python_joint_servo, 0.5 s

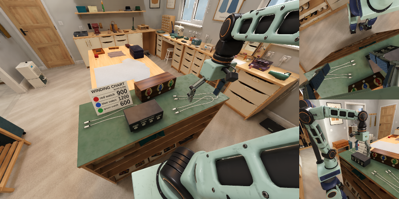R joints -31 -20 -59 112 -18 79 -24, 273 -232 1223, 1 -1 -100, -2 100 -1, 138. Torso joints 418. Camera -1 113 1558, 69 -19 -70, -27 -96 0
arm.servo_j([-0.547, -0.354, -1.036, 1.953, -0.319, 1.373, -0.421])
arm.gripper.move(0.138)
torso.move(0.418)

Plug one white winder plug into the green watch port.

arm.servo_j([-0.340, -0.150, -0.830, 1.782, -0.251, 1.380, -0.702])
